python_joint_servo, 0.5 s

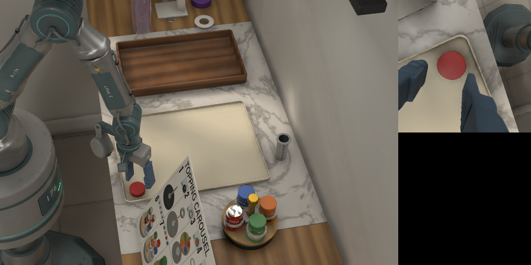R joints -12 28 137 1 15 -64, 385 76 50, -1 0 -100, -97 24 1, 53. Torso joints 246. Base. Camera 806 -996 1589, -13 63 -76, 97 23 3
arm.servo_j([-0.210, 0.493, 2.385, 0.011, 0.268, -1.126])
arm.gripper.move(0.053)
torso.move(0.246)
base.move(0.000, 0.000, 0.000)

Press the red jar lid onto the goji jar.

arm.servo_j([-0.211, 0.573, 2.381, -0.005, 0.185, -1.127])
